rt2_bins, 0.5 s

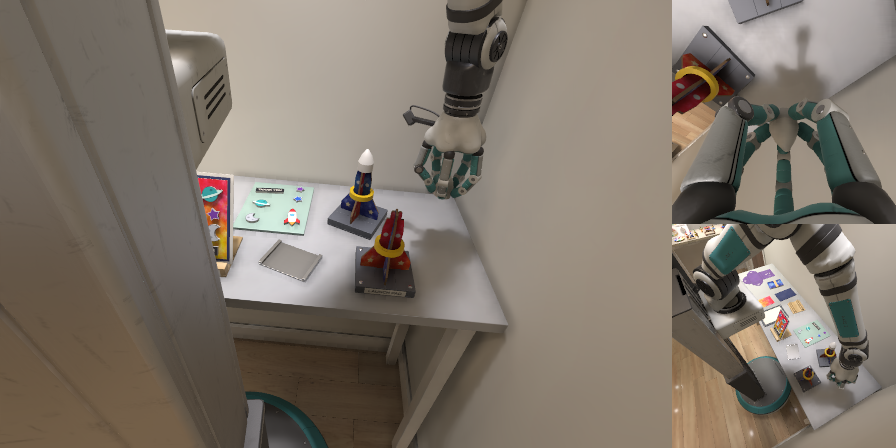R 311 -473 1020, 0 -10 -100, -18 -98 10, 29, tips 0 -23 146, 21 -7 146, 14 17 147, -13 18 147, -22 -7 147. Base. Camera -218 -194 1333, 78 -10 -61, -7 -99 7

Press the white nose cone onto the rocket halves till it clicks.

0 85 191 164 143 126 128 233 128 128 128 128 128 128 128 128 128 128 128 128 128 128 128 128 128 128
